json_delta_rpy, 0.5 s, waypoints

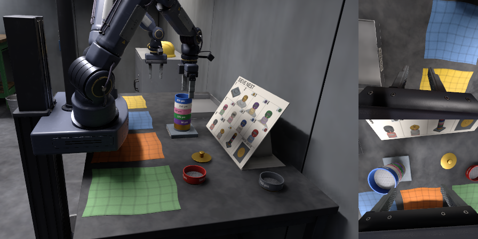R 426 0 237, 0 0 -100, 1 -100 0, 101. L 346 382 212, 0 -1 -100, -100 -1 0, 44. Base. Camera 133 -1077 552, 22 90 -37, 97 -22 5

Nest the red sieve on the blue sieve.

{"right": {"position": {"x": -13.1, "y": -109.9, "z": -27.1}, "rotation": {"roll": -0.2, "pitch": 0.1, "yaw": 0.0}}, "left": {"position": {"x": -0.1, "y": -0.3, "z": 0.2}}, "base": {"forward": -0.2, "left": 0.0, "turn_left": 0.0}}
